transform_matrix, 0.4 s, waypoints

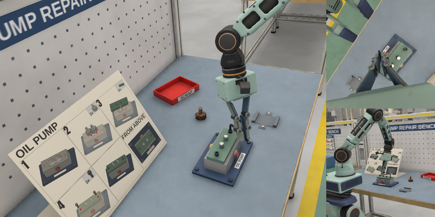R 391 -58 108, -22 17 -96, 61 79 -1, 5. Base. Camera 194 620 702, 47 -68 -57, -86 -50 -11
matrix: -0.758 0.612 -0.224 0.391 0.590 0.791 0.165 -0.058 0.278 -0.007 -0.961 0.108; gripper: 0.005
base: 0.000 0.000 0.000

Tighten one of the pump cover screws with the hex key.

matrix: -0.415 0.902 -0.117 0.416 0.866 0.431 0.255 -0.038 0.280 0.004 -0.960 0.109; gripper: 0.000
